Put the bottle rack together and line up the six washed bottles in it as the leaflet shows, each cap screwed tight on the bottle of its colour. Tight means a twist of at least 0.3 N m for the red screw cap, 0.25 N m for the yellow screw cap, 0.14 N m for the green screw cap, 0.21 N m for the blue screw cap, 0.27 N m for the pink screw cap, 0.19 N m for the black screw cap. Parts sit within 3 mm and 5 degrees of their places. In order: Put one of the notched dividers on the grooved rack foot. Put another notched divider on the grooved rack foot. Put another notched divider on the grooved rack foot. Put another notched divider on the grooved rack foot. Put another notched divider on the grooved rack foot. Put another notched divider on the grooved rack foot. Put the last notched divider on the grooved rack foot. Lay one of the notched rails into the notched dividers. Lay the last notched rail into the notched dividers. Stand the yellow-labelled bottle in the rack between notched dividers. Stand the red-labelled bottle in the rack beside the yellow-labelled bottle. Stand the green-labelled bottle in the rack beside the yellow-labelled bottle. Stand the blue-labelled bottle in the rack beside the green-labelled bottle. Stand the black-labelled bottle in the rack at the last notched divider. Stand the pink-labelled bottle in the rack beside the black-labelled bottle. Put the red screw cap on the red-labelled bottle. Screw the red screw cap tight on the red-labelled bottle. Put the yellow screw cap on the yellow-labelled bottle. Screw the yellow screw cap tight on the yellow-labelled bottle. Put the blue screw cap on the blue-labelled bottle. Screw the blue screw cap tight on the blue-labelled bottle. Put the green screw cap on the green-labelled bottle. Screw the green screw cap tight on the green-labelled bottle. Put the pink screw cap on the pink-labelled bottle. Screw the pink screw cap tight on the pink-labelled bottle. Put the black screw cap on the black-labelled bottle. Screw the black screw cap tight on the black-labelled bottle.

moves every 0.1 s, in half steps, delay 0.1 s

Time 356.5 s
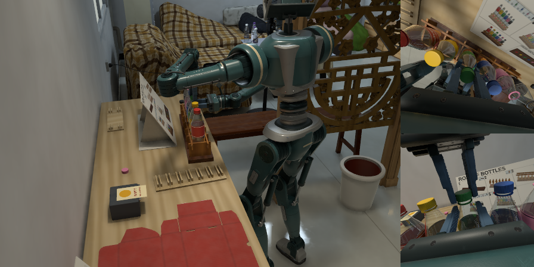C529 R482691671401500485485500599040e592678728 L484684673499600500477500597030e464637602

L500500500500608500500
L500500500499608498500
L500500500499610498500
L500500500500610500500
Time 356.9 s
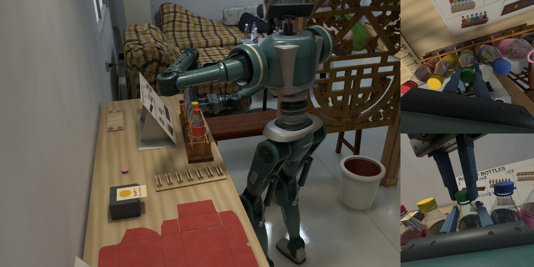C529 R482691671401500485485500599040e592678728 L484684673500600500553500585030e463636602

L500498500500608500500
L500498500500608500500
L500500500500610500500
L500500500500610500500e499490498
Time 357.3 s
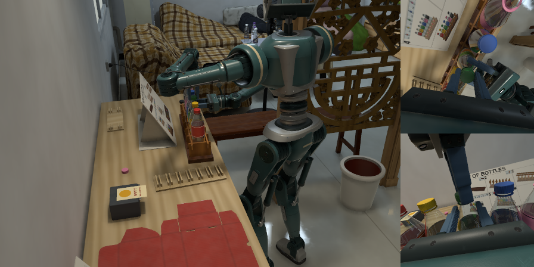C529 R482691671401500485485500599040e592678728 L484684673500600500599500512030e463636602

L499498498500608500500
L499498498500608500500
L499498498500608500500
L500498500500608500500
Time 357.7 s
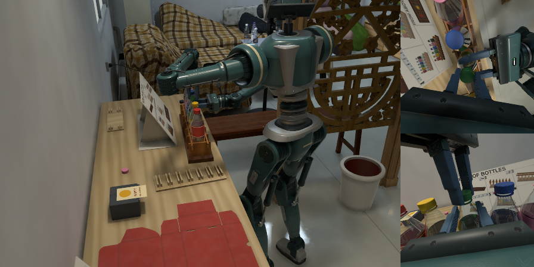C529 R482691671401500485485500599040e592678728 L484684673500600500579500438030e463635602

L500498500500610500500
L500498500500610500500
L499498498500608500500
L499498498500608500500
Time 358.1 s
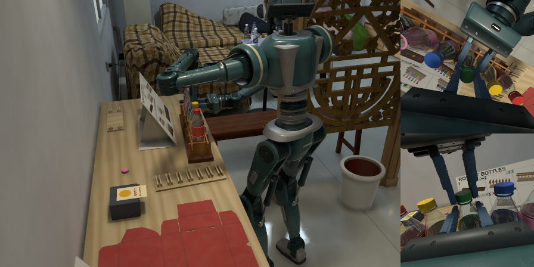C529 R482691671401500486486500599040e592678728 L484684673500600500512500401030e463636602

L500498500500610500500e499492498
L500498500500588500500
L501498502500548500500
hold
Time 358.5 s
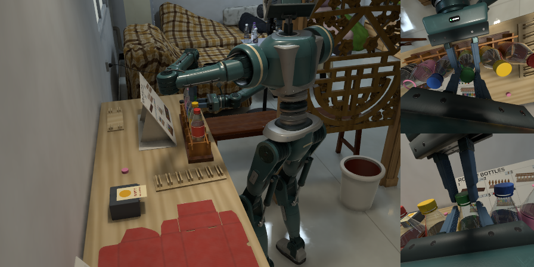C529 R482691671401499486486500599039e592678728 L484684673499600499464499407031e463635602

R500506500500498497505
hold
L500498500
hold
hold
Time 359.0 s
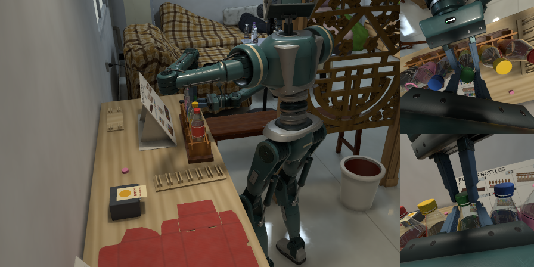C529 R482691671401500486486500599039e592678728 L484684673499600500464499407031e463635602

hold
hold
L500496500
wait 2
L500496503500546500500
L500496503500584500500
L501496502500566497500
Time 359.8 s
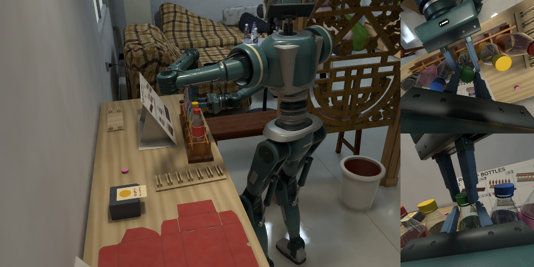C529 R481690672401500487487500599039e592678728 L484684674498600499434498425031e463635602

hold
hold
R502508499500498500505
hold
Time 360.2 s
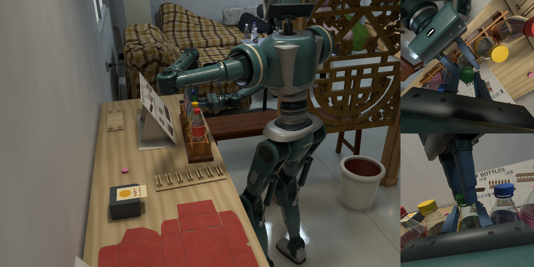C529 R482690671401499486486500599038e592678728 L484684673499600499431499428031e463635602

hold
R502508499500498497516 L500496500502502499512
hold
L500496500
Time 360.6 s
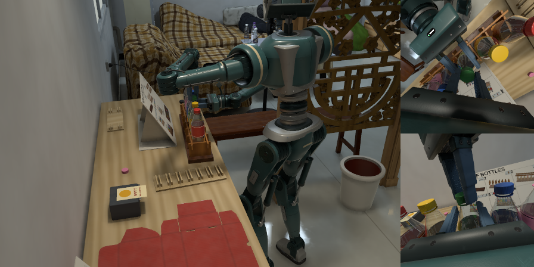C529 R482692671401500486486500599050e592678728 L484684674499600500430500428040e463635602

R500500500
hold
hold
hold
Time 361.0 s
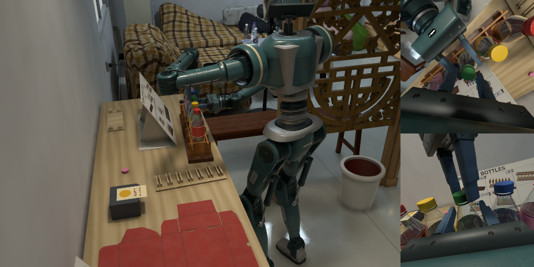C529 R482692671401500486486500599054e592678728 L484684674499600500430500429043e463635602

hold
hold
L500502500
hold
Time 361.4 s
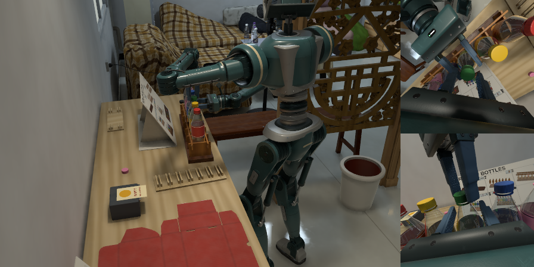C529 R482692671401500486486500599054e592678728 L484684673499600500430500429043e463635602

L500502500
hold
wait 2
L500500500500500500495
hold
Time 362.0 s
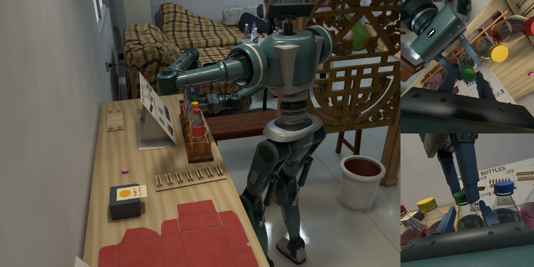C529 R482692671401500486486500599054e592678728 L484684673499600500430500429038e463635602

L500500500500500500495
hold
L500500500500500500495
hold
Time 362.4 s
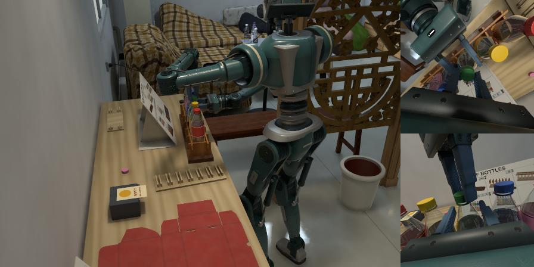C529 R482692671401500486486500599054e592678728 L484684673499600500430500429031e463635602

L500500500500500500495
hold
L498498501500500500495
L496498501
L497498503
L498502501
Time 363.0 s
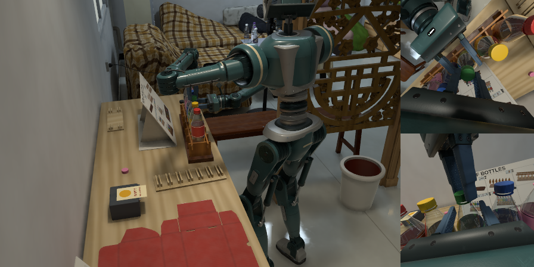C529 R482692671401500486486500599054e592678728 L483684674499600500430500429031e463635602

L498504501500500500512
L500504500
hold
hold
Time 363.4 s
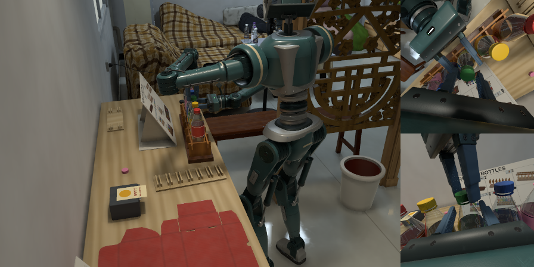C529 R482692671401500486486500599054e592678728 L483685674499600500430500428043e463635602

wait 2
R515500502 L500480500
R535500507 L497458497500500500510
R560500511e540502531 L488440489500498500500
R571500517499500498503e551498540 L473436478500492500500
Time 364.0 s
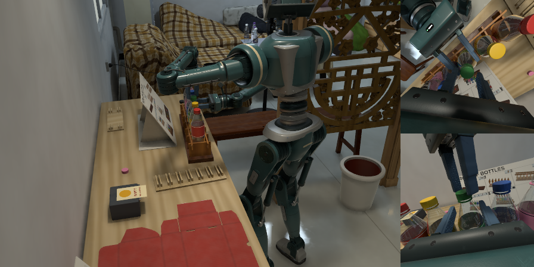C529 R489692673401500486486500599054e597678731 L482677673499600500430500428053e463633601

R559498534499500493500e548484546 L450462458500484500500
R535496552499500487500e536468551 L430498441500478500500
R509494571498500483500e523450554 L421528431500476500500
R494496585495500483500e516444552 L421544431500474500500
